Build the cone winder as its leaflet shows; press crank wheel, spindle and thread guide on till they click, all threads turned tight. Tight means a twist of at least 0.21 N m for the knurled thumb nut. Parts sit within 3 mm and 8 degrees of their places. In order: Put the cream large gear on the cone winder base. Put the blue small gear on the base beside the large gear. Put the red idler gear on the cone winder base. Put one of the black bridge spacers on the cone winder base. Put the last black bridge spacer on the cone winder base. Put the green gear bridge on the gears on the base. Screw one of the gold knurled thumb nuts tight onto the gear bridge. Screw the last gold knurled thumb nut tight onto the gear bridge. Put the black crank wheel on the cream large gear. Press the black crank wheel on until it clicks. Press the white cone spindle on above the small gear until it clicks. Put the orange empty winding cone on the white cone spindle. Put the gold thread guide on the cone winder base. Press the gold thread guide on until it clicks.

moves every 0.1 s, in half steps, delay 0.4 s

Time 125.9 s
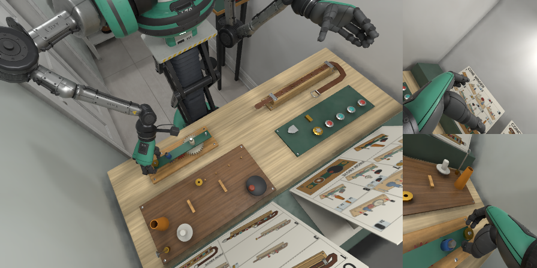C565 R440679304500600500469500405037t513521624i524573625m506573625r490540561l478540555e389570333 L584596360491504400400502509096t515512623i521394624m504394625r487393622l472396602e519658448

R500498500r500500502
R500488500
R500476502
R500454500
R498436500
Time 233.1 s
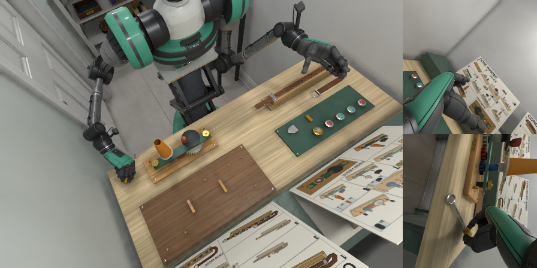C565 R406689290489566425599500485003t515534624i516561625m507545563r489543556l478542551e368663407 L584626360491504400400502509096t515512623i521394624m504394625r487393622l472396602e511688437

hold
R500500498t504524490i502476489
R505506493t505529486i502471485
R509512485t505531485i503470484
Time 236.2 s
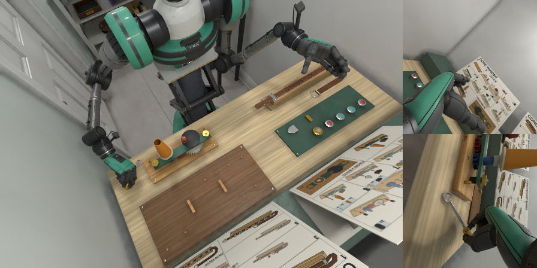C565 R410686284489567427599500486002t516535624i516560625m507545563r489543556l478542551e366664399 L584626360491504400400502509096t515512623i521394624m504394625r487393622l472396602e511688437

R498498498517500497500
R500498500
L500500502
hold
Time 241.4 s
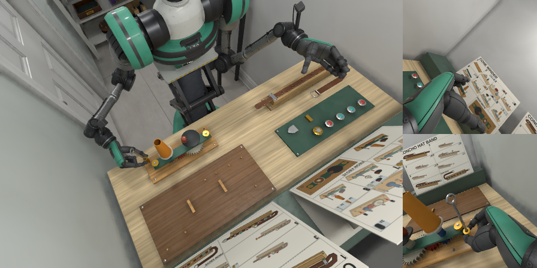C565 R427680308582557506506502400002t515536624i516560625m507545563r489543556l478542551e388679409 L584626360491504400400502509096t515512623i521394624m504394625r487393622l472396602e511688437

R501506504494500519500
R500508502
R500510502
R500512502
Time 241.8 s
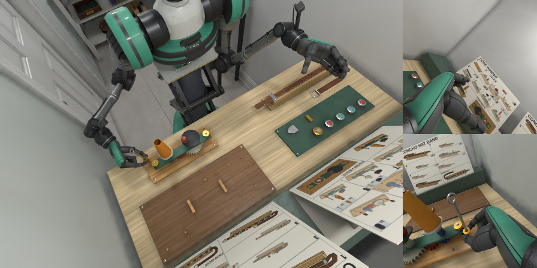C565 R427680308581559506506501400002t515536624i516560625m507545563r489543556l478542551e388679410 L584626360491504400400502509096t515512623i521394624m504394625r487393622l472396602e511688437

R500510500e497498506
R500510500e491492506
R500510500e486490508
R500510500e484490507
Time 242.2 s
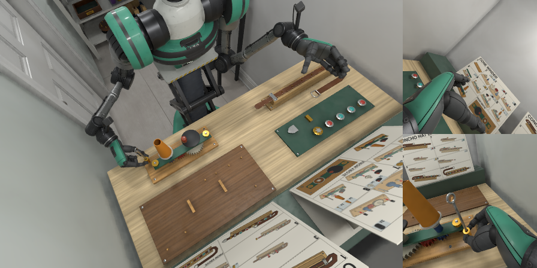C565 R427682309575566504506499400002t515536624i516560625m507545563r489543556l478542551e387678411 L584626360491504400400502509096t515512623i521394624m504394625r487393622l472396602e511688437

R500510500e487492506
R500510500e493494505
R500510500
R500510500
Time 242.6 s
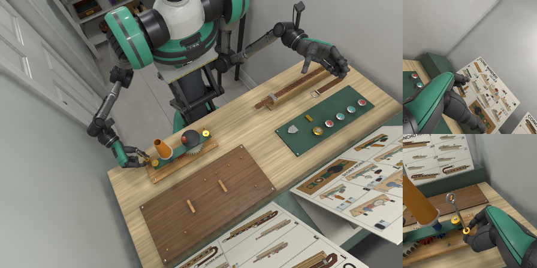C565 R427684309576565504506499400002t515536624i516560625m507545563r489543556l478542551e385677412 L584626360491504400400502509096t515512623i521394624m504394625r487393622l472396602e511688437

R500510500
R500498500
hold
hold
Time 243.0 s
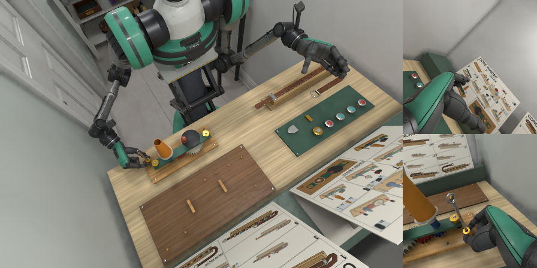C565 R427687309576565504506499400002t516535624i516560625m507545563r489543556l478542551e384675413 L584626360491504400400502509096t515512623i521394624m504394625r487393622l472396602e511688437

hold
Rt503534483
hold
R500500500500496500500
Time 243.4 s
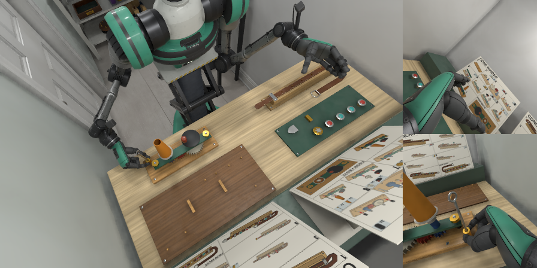C565 R427687308576565504506499400002t516535624i516560625m507545563r489543556l478542551e384675413 L584626360491504400400502509096t515512623i521394624m504394625r487393622l472396602e511688437

R500500498500484500500
R501500496500474500500
R501500496500470500500
R501500496500474500500t501521491i504478491
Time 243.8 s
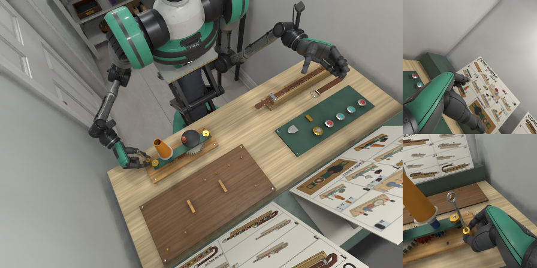C565 R427687309576565504506499400002t516535624i516560625m507545563r489543556l478542551e384675413 L584626360491504400400502509096t515512623i521394624m504394625r487393622l472396602e511688437

R500500498500486500500t500504499i501496499
Rt500499500i499501500
Rt500499500i499501500
Rt500499500i499501500
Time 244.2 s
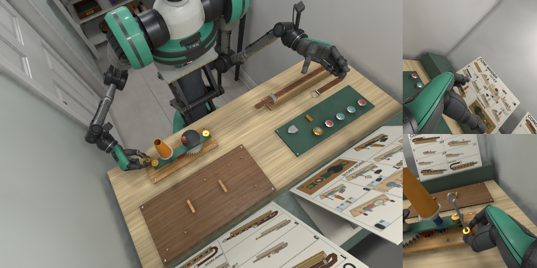C565 R427687308574565516522499403002t516536624i516560625m507545563r489543556l478542551e380675406 L584626360491504400400502509096t515512623i521394624m504394625r487393622l472396602e511688437

Rt500498500i500502500
Rt500491500i500507500m500500502r500499502l500499502
Rt500490500i500508500m500497504r500499504l500499503
Rt500493500i500505500m500498508r501497505l501497504
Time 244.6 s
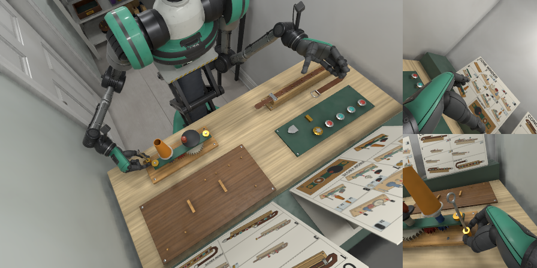C565 R427687308573565521528498404006t516533624i516563625m507545563r489543556l478542551e379674403 L584626360491504400400502509096t515512623i521394624m504394625r487393622l472396602e511688437

Ri499501500m500499507r500499506l501499505
R500500500500500502500m499501506r500500504
R500498500499504504500r500501503l500500503
R500498500501508506500i500499500r500500502
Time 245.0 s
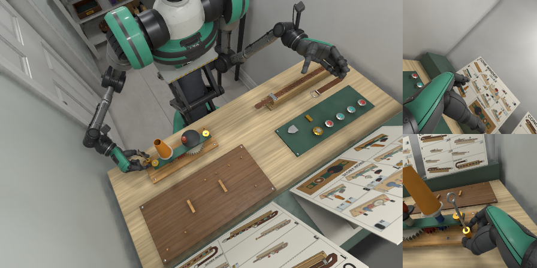C565 R427687308573565520528499404015t516526624i516569625m507544565r490542558l478541553e379674403 L584626360491504400400502509096t515512623i521394624m504394625r487393622l472396602e511688437

R502496502500514510500m500501501r500500502l500500502
R504496503499520514500l501500501
R504498503499524518500r500499501
R504498503501526518500
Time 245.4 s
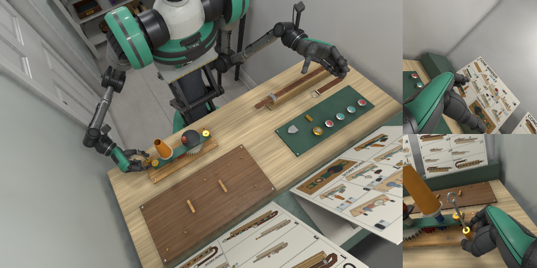C565 R427687308572566520527499404018t515523624i515571625m506543573r490541564l478539558e379674403 L584626360491504400400502509096t515512623i521394624m504394625r487393622l472396602e511688437

R503496505500528520500
R506496503500528520500
R506496503500528520500
R506496503499526518500
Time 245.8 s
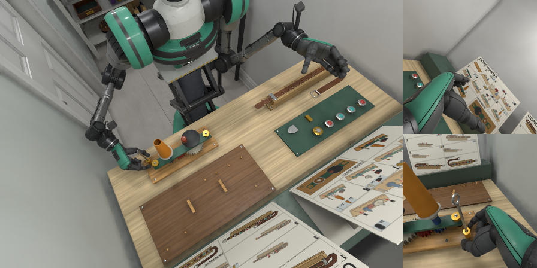C565 R427687308567573510514501401019t515523624i515570625m506544574r490541566l479539559e379673408 L584626360491504400400502509096t515512623i521394624m504394625r487393622l472396602e511688437

R504496501499522518500
R504498501499518514500
R502500500500514510500
R500500498501508506500
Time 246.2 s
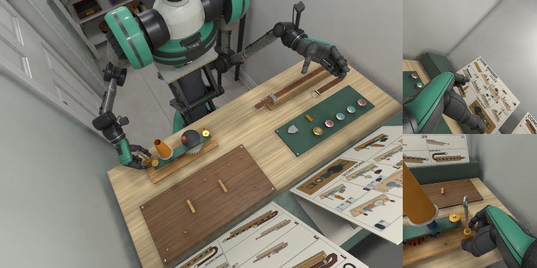C565 R427686308557582497493502400019t515523624i515570625m506544574r490540566l479539559e380673412 L584626360491504400400502509096t515512623i521394624m504394625r487393622l472396602e511688437

hold
hold
hold
hold
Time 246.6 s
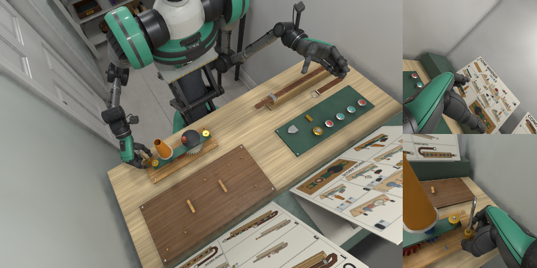C565 R428686308547588489478500402019t515523624i515570625m506544574r490540566l479539559e382675412 L584626360491504400400502509096t515512623i521394624m504394625r487393622l472396602e511688437

Rt500502500i500497500
Rt500504500i500495500
Ri500495500
Rt499503501i500495500
Rt499503501i500495500
Rt500504500i501494500
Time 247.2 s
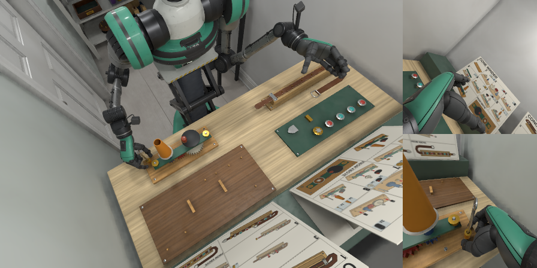C565 R427686308546588489477500403018t515524624i515569625m506544574r490540566l479539559e382675411 L584626360491504400400502509096t515512623i521394624m504394625r487393622l472396602e511688437

Rt500506500i500494500
Rt500506500i500494500
Rt500505498i500495498
R500500502t502515495i503484494m500500498r500501498l500500498
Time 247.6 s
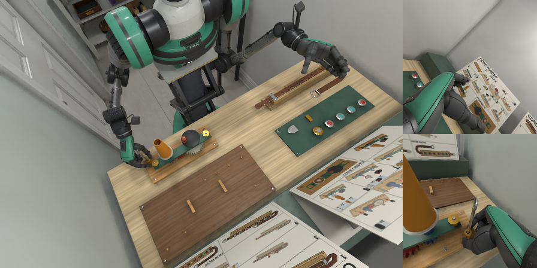C565 R427686308546588489477500403011t515528625i515563626m506544574r490540566l479539559e382675411 L584626360491504400400502509096t515512623i521394624m504394625r487393622l472396602e511688437

Rt503524490i505475488m500500497r500500497
Rt503527489i505473487m500500497r500500497l501500497
R500498500500498500500t503527489i505472487m500500497r500500497
R500498500500486500500m500500497r500500497l501501497
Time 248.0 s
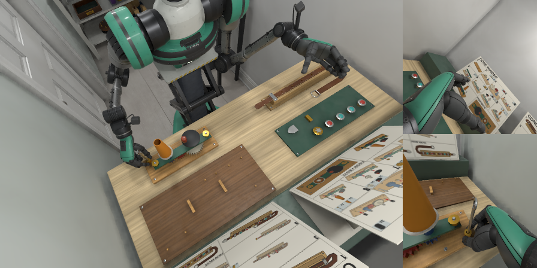C565 R427686308546588489477500403006t515531625i515559626m506544574r490540566l479539559e382675411 L584626360491504400400502509096t515512623i521394624m504394625r487393622l472396602e511688437

R500498500500474500500m500500497r500500497
R498500500500466500500t506527489m500500497r500500497l500500498
R498500498500464500500i504472486m500500497r500501497l500500498
R498498498500464500500
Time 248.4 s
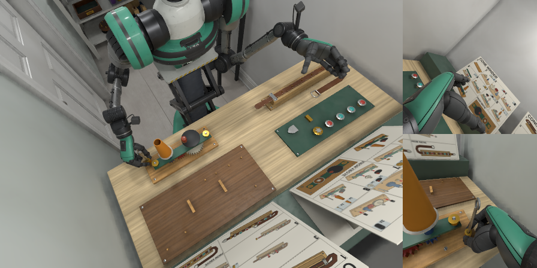C565 R427686308546588490478500402003t514533624i517558625m506544571r490540562l479539556e382675412 L584626360491504400400502509096t515512623i521394624m504394625r487393622l472396602e511688437

R498498498500466500500m500500497r500501498l500501498
R500500498500466500500
R500498500500468500500
R498498500500480498500t506526489i504472486m500501498r499501499l500501499
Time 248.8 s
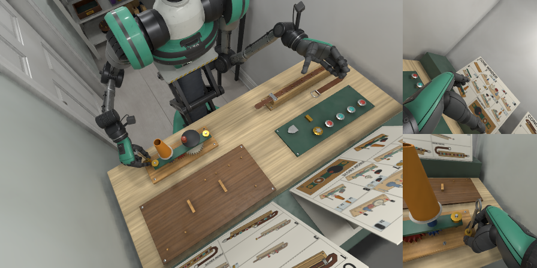C565 R428686308547588500500500400003t513533624i517558626m506544567r490540559l479540553e376671408 L584626360491504400400502509096t515512623i521394624m504394625r487393622l472396602e511688437

R498498500500492498500
hold
Rt506526489r500502499
R500500502500502500500t507530486i506468483
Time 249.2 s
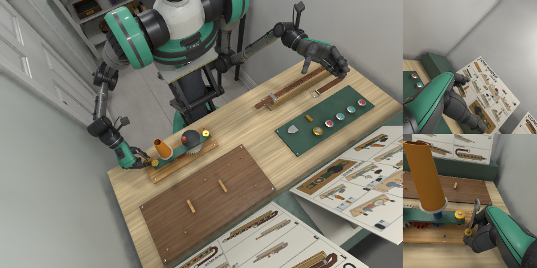C565 R428686308545589511525500403003t513534624i517558626m506544564r490541557l479541552e371668402 L584626360491504400400502509096t515512623i521394624m504394625r487393622l472396602e511688437

R500500502500514500500t507535483i507464479
R500500502500524500500
R499498504500530500500t506536482
R500498502500530500500
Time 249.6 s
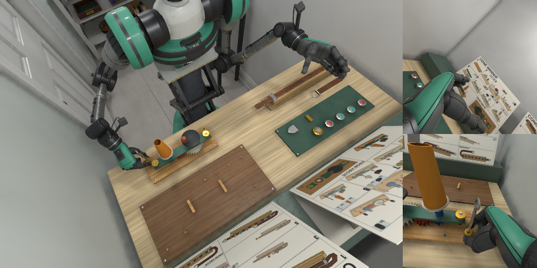C565 R428686308545588513529499404003t514533624i516558626m506545562r490542556l478542551e371668401 L584626360491504400400502509096t515512623i521394624m504394625r487393622l472396602e511688437

R500498500500518500500
hold
hold
R500500500i508463477
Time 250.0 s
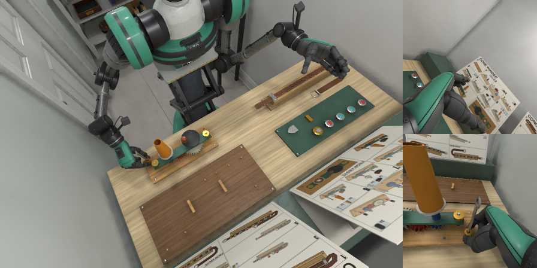C565 R427686308547588506515499401003t515534624i516558626m506545562r490543556l478542551e373670405 L584626360491504400400502509096t515512623i521394624m504394625r487393622l472396602e511688437

R500504500500488502500t507538480i509462476
R500510500500480502500
R498514500500484500500
R498518500
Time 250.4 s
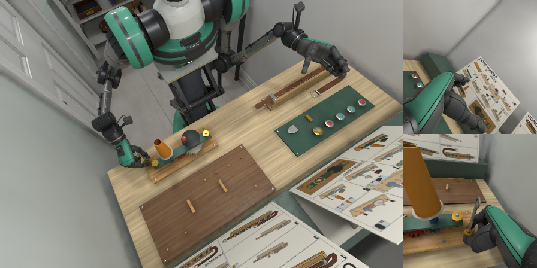C565 R427686308547588503507500400003t515533624i516558626m506545562r490543556l478542551e375670406 L584626360491504400400502509096t515512623i521394624m504394625r487393622l472396602e511688437

R500520500
R500522502
R500522502t501538480
R500526502
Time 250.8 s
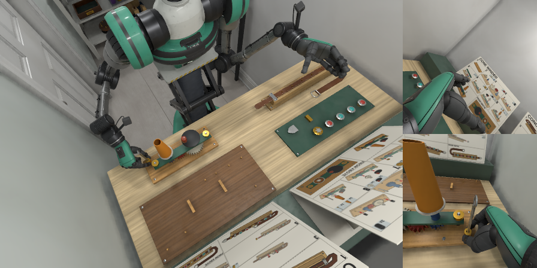C565 R427687308546588507516499401003t517533624i516558625m506545562r490543556l478542551e373669405 L584626360491504400400502509096t515512623i521394624m504394625r487393622l472396602e511688437

hold
R500528502
hold
Ri508464478
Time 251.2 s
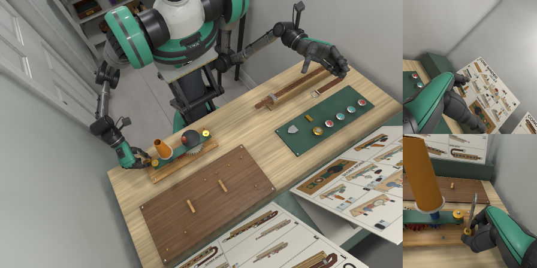C565 R427688308547588506517498401003t520533624i516557625m506545562r490543556l478542551e373669405 L584626361491504400400502509096t515512623i521394624m504394625r487393622l472396602e511688437

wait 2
R500498500
R500494502
R502494502
hold
R500494502
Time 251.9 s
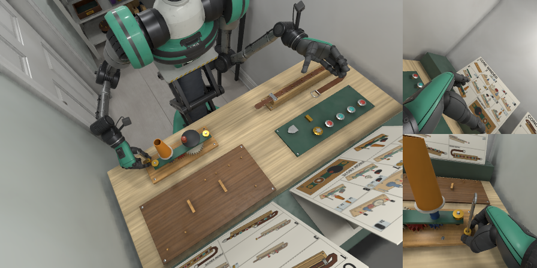C565 R427688307547588505517497401004t520532624i516557624m506545562r490543556l478542551e373670405 L584626361491504400400502509096t515512623i521394624m504394625r487393622l472396602e511688437

hold
R500494502
hold
hold
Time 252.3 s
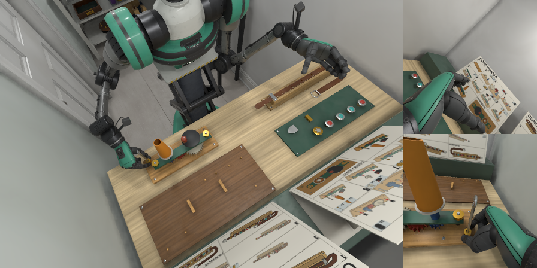C565 R427687308546588507517499401004t519533624i516557625m506545562r490543556l478542551e373669404 L584626360491504400400502509096t515512623i521394624m504394625r487393622l472396602e511688437

R500492502
R500490502
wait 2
R500492502
R500494502t503530487i506470485
Rt501511497i502489496
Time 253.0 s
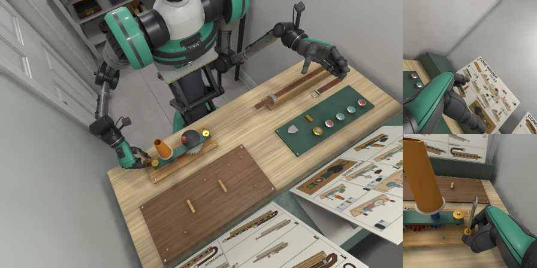C565 R427687308546588507517500401004t518533624i516558625m506545562r490543556l478542551e373669404 L584626360491504400400502509096t515512623i521394624m504394625r487393622l472396602e511688437

Rt500499500i500501500
Rt500499500i500501500
Rt500499500i500501500
Rt500498499i500501499
Rt500495499i500504499m500500502r500499501l500499501
Rt499495500i500508499m500497504r500499502
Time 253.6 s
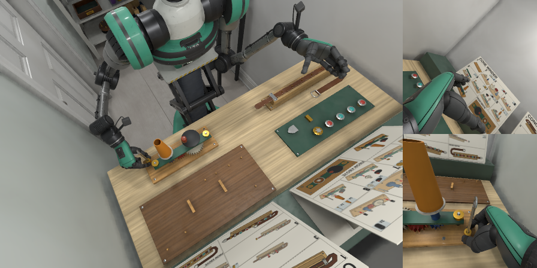C565 R427687308546588507517499401006t518532624i516559625m506545562r490543556l478542551e373669404 L584626360491504400400502509096t515512623i521394624m504394625r487393622l472396602e511688437

Rt498496500i499506500m500499505r500498506l501498505
Rt498499501m500499508r500499504l501499504
R500500500500502500500r500499507
R500500502502514502500m500500502r500499505l500500502
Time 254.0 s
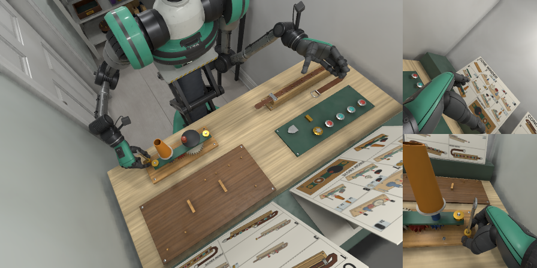C565 R427686308546588507517499401010t517529624i516562625m506545563r490543556l478541551e373669404 L584626360491504400400502509096t515512623i521394624m504394625r487393622l472396602e511688437

R502502502502526502500m500500502r500499503
R501502504499532504500m500500502r500500502l500500502
R501500504499532504500r500500501
R501500504499532504500m500501502l500500502
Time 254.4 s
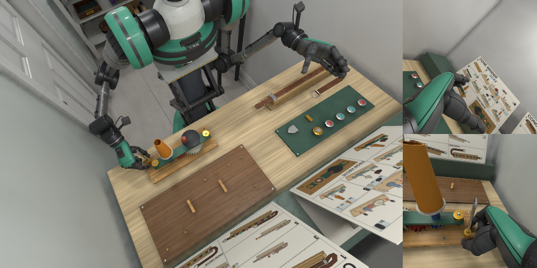C565 R427686308546588507516499401015t515525624i515568625m506543571r490541562l479540555e373669404 L584626360491504400400502509096t515512623i521394624m504394625r487393622l472396602e511688437

R504500503500530502500
R502498500500520502500
Rl501500501
hold
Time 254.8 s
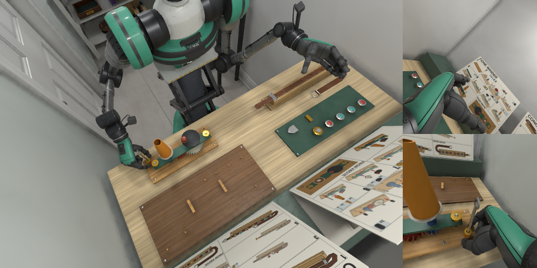C565 R427687308545589498495500400015t515526625i515568625m507543573r490540566l478540558e376671408 L584626360491504400400502509096t515512623i521394624m504394625r487393622l472396602e511688437

hold
R491498502t500494500i500506501
R480494500
R466486496i500505500
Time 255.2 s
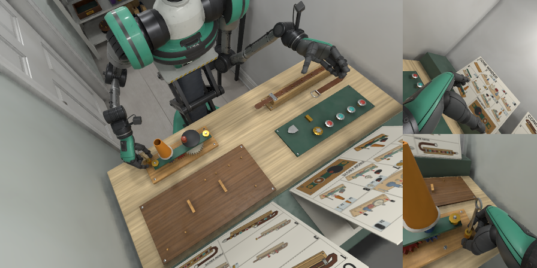C565 R428686308543590491480500402015t515526625i515568625m507544574r490540566l478539559e380674410 L584626360491504400400502509096t515512623i521394624m504394625r487393622l472396602e511688437

R455478492t500498500
R446466482
R444458475
R448458472
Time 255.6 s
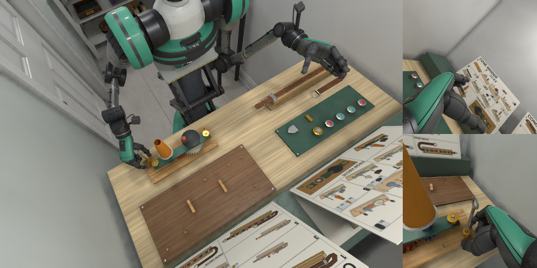C565 R426686308543590491480500402022t515522625i515573626m507544574r490540566l479539559e379673411 L584626360491504400400502509096t515512623i521394624m504394625r487393622l472396602e511688437

R458462474e476486467
R471470480
R480480486
R491490494
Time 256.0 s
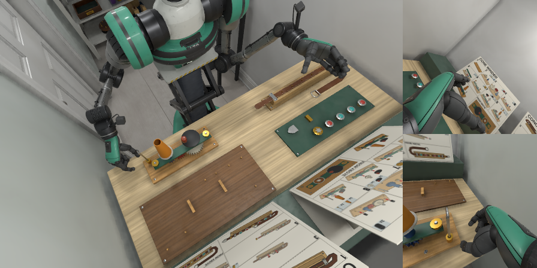C565 R415679305543590491480500402025t515520625i515575625m507544574r490540566l479539559e376671408 L584626360491504400400502509096t515512623i521394624m504394625r487393622l472396602e511688437

hold
hold
R500500500
hold
